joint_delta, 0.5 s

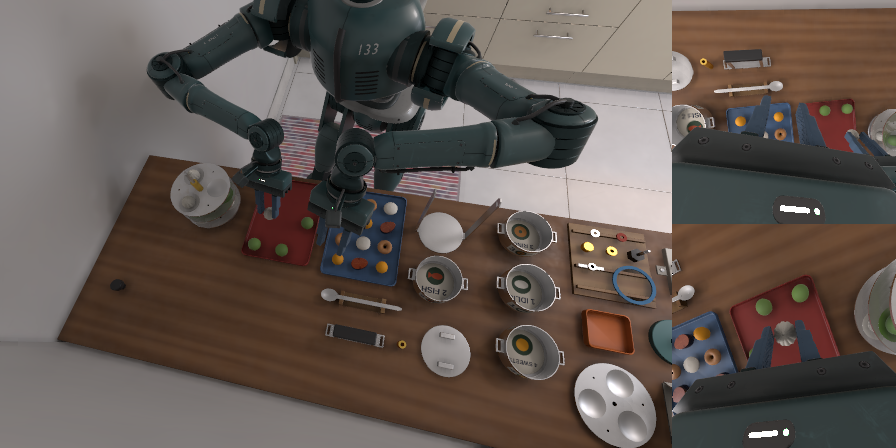R joints 88 29 -92 115 -123 82 81, 475 -46 116, 50 8 -86, 14 -99 -1, 31. L joints 122 45 -109 112 -95 73 67, 511 175 245, 51 0 -86, -1 -100 0, 36. Torso joints 342. Base. Camera 660 306 833, -30 -23 -93, -48 88 -6

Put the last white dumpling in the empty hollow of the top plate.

R546635535566563638664499 L500500500500501500500500 B500500500
